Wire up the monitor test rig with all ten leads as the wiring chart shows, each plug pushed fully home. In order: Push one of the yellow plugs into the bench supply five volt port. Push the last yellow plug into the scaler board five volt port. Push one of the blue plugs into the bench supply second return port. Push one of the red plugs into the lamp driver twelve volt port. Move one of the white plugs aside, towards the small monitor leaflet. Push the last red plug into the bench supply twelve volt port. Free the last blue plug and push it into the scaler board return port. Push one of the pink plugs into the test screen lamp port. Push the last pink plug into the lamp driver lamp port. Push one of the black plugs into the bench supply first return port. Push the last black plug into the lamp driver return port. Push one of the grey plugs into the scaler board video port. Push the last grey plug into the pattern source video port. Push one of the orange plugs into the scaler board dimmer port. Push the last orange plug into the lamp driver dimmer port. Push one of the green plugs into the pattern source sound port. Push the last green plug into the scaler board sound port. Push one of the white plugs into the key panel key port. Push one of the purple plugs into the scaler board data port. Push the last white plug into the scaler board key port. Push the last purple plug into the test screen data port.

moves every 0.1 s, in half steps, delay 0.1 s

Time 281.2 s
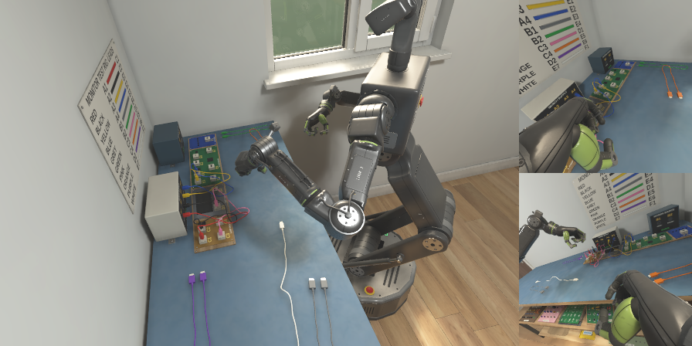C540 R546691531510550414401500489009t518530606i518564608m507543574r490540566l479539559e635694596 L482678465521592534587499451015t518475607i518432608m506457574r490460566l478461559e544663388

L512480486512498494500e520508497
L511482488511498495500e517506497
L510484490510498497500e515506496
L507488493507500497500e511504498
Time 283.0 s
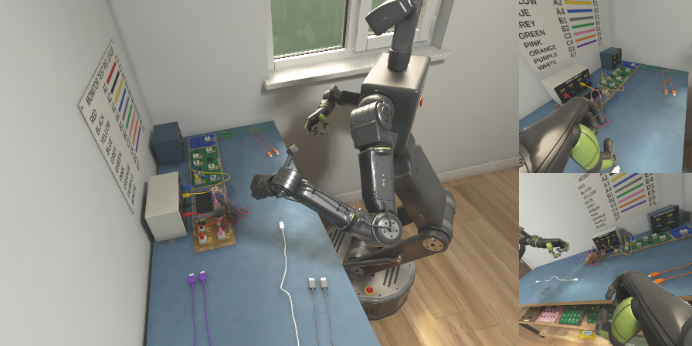C540 R546691531510550414401500489009t518530606i518564608m507543574r490540566l479539559e635694596 L498684436519586547592501461015t518475607i518432608m506457574r490460566l478461559e578679393

L558544391500484500500
L558544391501482498500
L556546390501482498500
L556546390501484498500
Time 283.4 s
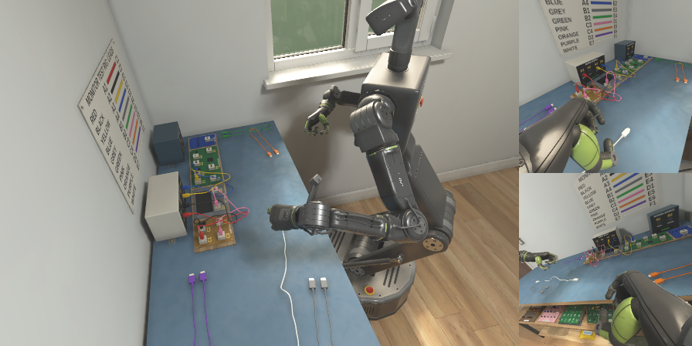C540 R546691531510550414401500489009t518530606i518564608m507543574r490540566l479539559e635694596 L508692415514586549596501472015t518475607i518432608m506457574r490460566l478461559e591681397

L558546391501484498500
L558546391501484498500
L554546393500486500500
L551550401498490499500
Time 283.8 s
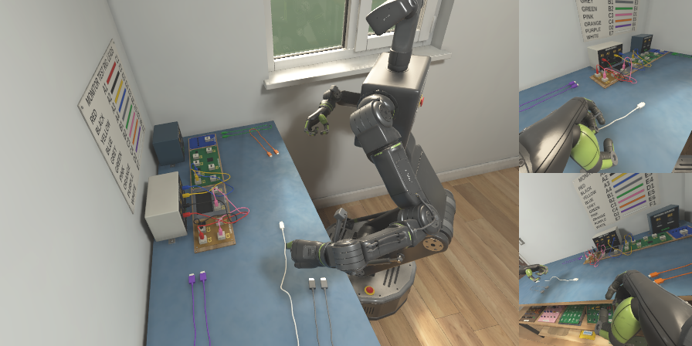C540 R546691531510550414401500489009t518530606i518564608m507543574r490540566l479539559e635694596 L522704388507585553599501485015t518475607i518432608m506457574r490460566l478461559e600680400

L545552409500492497500
L535548427500494497500
L526538450498496499500
L512518476
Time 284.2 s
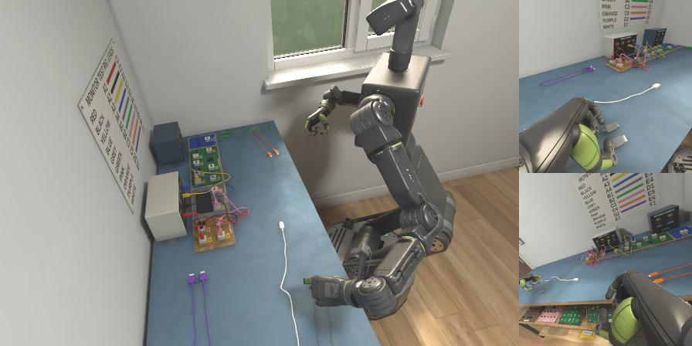C540 R546691530510550414401500489009t518530606i518564608m507543574r490540566l479539559e635694596 L530713371505584554600500491015t518475607i518432608m506457574r490460566l478461559e599678398

hold
L498498503
hold
hold
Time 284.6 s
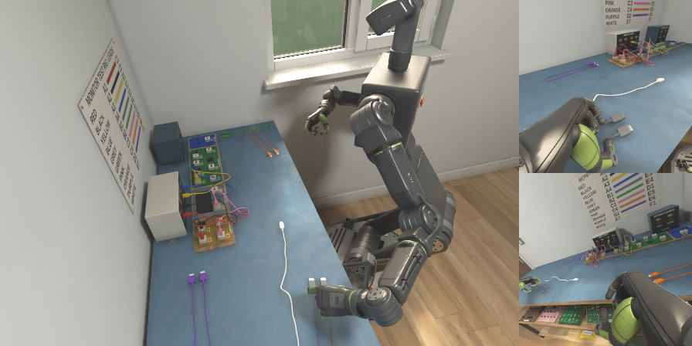C540 R546691531510550414401500489009t518530606i518564608m507543574r490540566l479539559e635694596 L532716368504585553600500491015t518475607i518432608m506457574r490460566l478461559e598678397

hold
L496498502
hold
hold
hold
